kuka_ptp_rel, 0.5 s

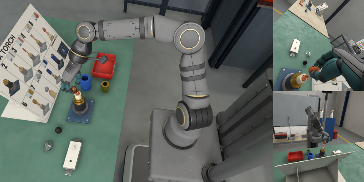R joints 71 35 66 92 4 59 -72, 495 -60 192, 0 1 -100, 54 84 0, 14, tips 13 26 104, 18 52 105, 4 52 105. Torso joints 565. Base. Camera 304 345 815, -5 -57 -82, -99 -9 12

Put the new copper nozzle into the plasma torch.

PTP_REL {A1 0.65, A2 -0.50, A3 -0.17, A4 0.87, A5 0.20, A6 -0.65, A7 0.16}
GRIP(0.5)
